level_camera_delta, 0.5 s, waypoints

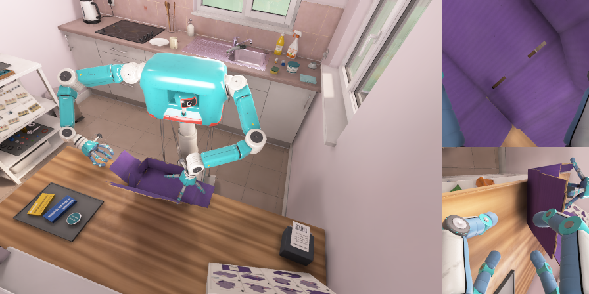R -508 907 732, 83 51 -23, 15 -60 -79, 58, tips 0 -36 123, 35 0 123, 0 35 123, -36 0 123. L -93 932 606, -24 97 7, 23 -1 97, 126, tips 0 104 100, 104 0 100, 0 -104 100, -102 0 103. Base. Camera 1840, 7 72 69, 100 -10 0

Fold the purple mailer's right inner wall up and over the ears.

R535530482500500500501t500500500i500500500m500500500r500500500 L501503502501500499500t500502497i502500499m500498498r498500497 B499500500
